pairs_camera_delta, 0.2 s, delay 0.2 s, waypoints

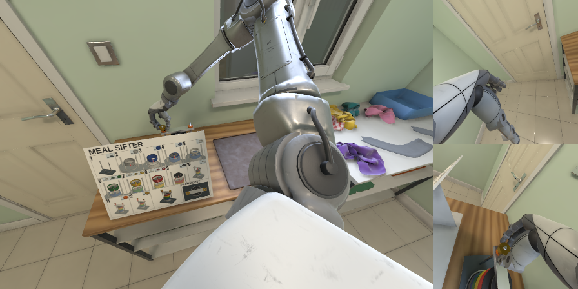R -253 -83 678, 0 71 71, -96 -21 20, 25, tips 15 30 133, 26 72 136, 6 70 135, -11 47 60. L -621 293 66, 0 71 71, 78 44 -44, 104, tips 9 10 133, 25 -112 135, 6 -113 135, -11 -113 131. Base. Head -51 45. Camera 627, 0 -71 -71

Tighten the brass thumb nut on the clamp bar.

R: position x=+0 y=+1 z=+1 rotation rx=+0.2 ry=-0.1 rz=-0.3 grip=+15 thumb thumb_x=-1 thumb_y=-6 thumb_z=+0 index index_x=-1 index_y=+7 index_z=+0 middle middle_x=+0 middle_y=+9 middle_z=+0 ring ring_x=+0 ring_y=-1 ring_z=+6 | L: position x=-1 y=+1 z=+0 rotation rx=+0.0 ry=+0.0 rz=+0.0 | base forward=+0 left=+0 turn_left=+0.0 | head pan=+0.2 tilt=+0.0
